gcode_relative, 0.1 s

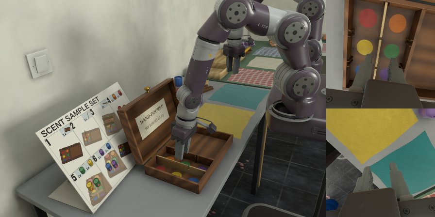R 362 -190 215, 0 0 -100, 87 -50 0, 33. L 372 348 85, 15 -1 -99, -5 -100 0, 31. Base. Camera 11 1036 650, 47 -76 -45, -87 -50 -6

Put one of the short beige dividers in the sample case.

T2 G91 G1 X-2.3 Y-9.5 Z15.0 A0.3 B2.0 C-3.1 S30.9
